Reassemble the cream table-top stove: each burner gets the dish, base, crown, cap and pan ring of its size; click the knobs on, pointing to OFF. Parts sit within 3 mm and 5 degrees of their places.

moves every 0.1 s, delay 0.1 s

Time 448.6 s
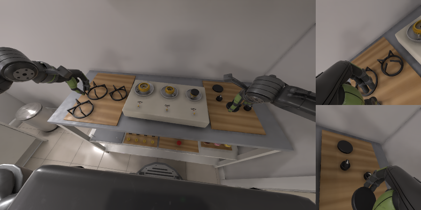C553 R592602330500600500569500572051t515512624i524577625m506578625r490542557l478541551e631552259 L416587335499600500491500400013t515467624i524439625m506439625r490460566l479461559e368549250

R443484522500492500500e471493551
R443486522500493501500e468494548
R443488522500493501500e463495546 Le501497499
R444490522501493500500e460495542
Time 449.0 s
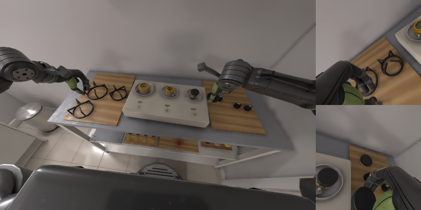C553 R567596340500600500561500580051t515512624i524577625m506578625r490542556l478541551e619549281 L416587335500600500491500400013t515467624i524439625m506439625r490460566l479461559e368548250

R443493522501493500500e457496538 Le501499500
R443497522500493500500e455500535
R443499522500493501500e452501531
R447505521500493501500e454501525
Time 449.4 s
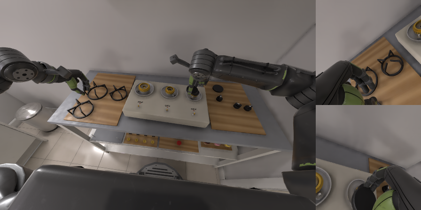C553 R542594350501600500552500585051t515512624i524577625m506578625r490542556l478541551e600548298 L416588335500600500491500400013t515467624i524439625m506439625r490460566l479461559e369548250

R452508519501494500500 Le501500501
R464508514501495500500
R477507508501496501500
R491505504t500519498r500501500
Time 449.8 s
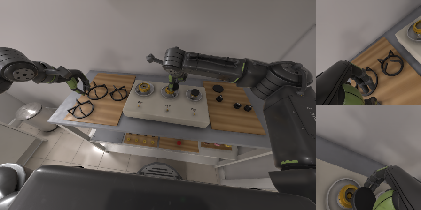C553 R521597358501600500544500590051t515512624i524577625m506578625r490542556l478541551e582548307 L416588335500600500491500400013t515467624i524439625m506439625r490460566l479461559e369548249

hold
hold
hold
hold
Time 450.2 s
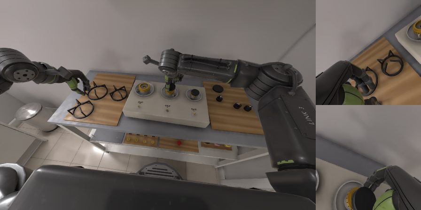C553 R518598359500600500543500590051t514512625i524577625m506578625r490543556l478541551e580550308 L416588335500600500491500400013t515467624i524439625m506439625r490460566l479461559e369548250

hold
hold
R503498498
hold
hold
